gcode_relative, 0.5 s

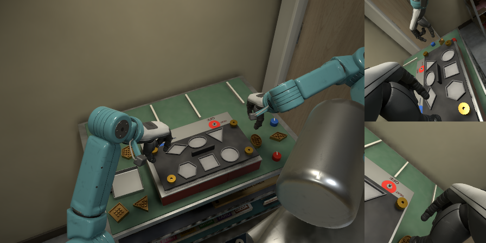R 470 -166 980, 0 0 -100, 94 -34 0, 19, tips 15 23 124, 15 71 126, 7 44 74. L 484 175 1045, 1 -1 -100, -26 97 -1, 19, tips 15 -23 124, 15 -71 126, 6 -43 74. Base. Camera 39 365 1683, 58 -35 -73, -55 -84 -3

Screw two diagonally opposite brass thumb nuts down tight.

M100 (base) -34.7 63.3 -10.9
